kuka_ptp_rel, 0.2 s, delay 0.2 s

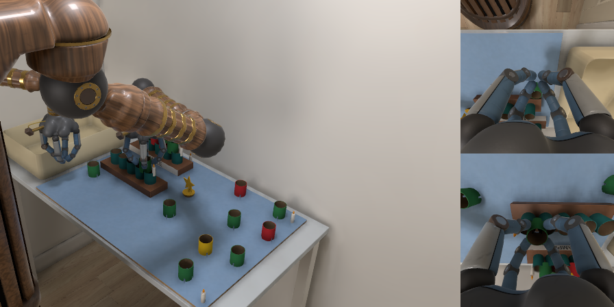R joints 10 56 -88 89 57 -92 33, 576 133 124, -1 -1 -100, 70 71 -1, 43, tips 0 -31 178, 31 0 178, 0 31 178, -32 0 178. L joints 92 69 -125 138 50 -85 9, 367 340 137, 0 0 -100, -70 71 0, 13, tips 0 16 179, 16 0 178, 0 -16 179, -16 0 179. Torso joints 449. Base. Camera -380 -985 1021, 69 52 -50, 63 -77 7

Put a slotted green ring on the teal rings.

R: PTP_REL {A1 0.03, A2 -0.02, A3 0.00, A4 0.16, A5 -0.02, A6 -0.08, A7 0.10}
R: GRIP(49.8)
R: SET_thumb({thumb_x 0.0, thumb_y -1.5, thumb_z -0.1})
R: SET_index({index_x 1.4, index_y 0.0, index_z -0.1})
R: SET_middle({middle_x 0.0, middle_y 1.4, middle_z -0.1})
R: SET_ring({ring_x -1.4, ring_y 0.0, ring_z -0.1})
L: GRIP(12.5)
